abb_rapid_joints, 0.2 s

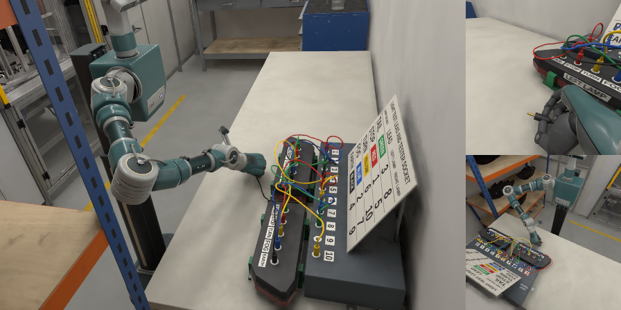R joints 68 53 -100 115 56 -25 59, 441 -5 15, -24 48 -85, 90 44 0, 0, tips 18 36 105, 19 57 107, 6 44 64, -10 41 57, -22 42 51. Torso joints 714. Base. Camera 731 -1020 788, -28 79 -55, 96 27 -10
MoveAbsJ [68.4,52.9,-99.6,115.3,55.7,-25.4,59.2], vmax, fine, tool0;
g_MoveTo 0.0;
Set_thumb [17.7,35.8,105.4];
Set_index [18.9,56.9,107.2];
Set_middle [6.3,44.0,63.8];
Set_ring [-9.8,41.3,57.0];
Set_little [-21.8,41.7,51.3];
Set_torso [714.2];
Set_base [0.0,0.0,0.0];

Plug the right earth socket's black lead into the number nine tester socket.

MoveAbsJ [69.4,53.3,-99.4,116.1,56.9,-26.1,59.0], vmax, fine, tool0;
Set_thumb [18.7,42.8,102.4];
Set_index [19.7,49.8,104.1];
Set_middle [6.3,44.5,62.5];
Set_ring [-9.8,42.2,55.9];
Set_little [-21.5,41.7,51.0];
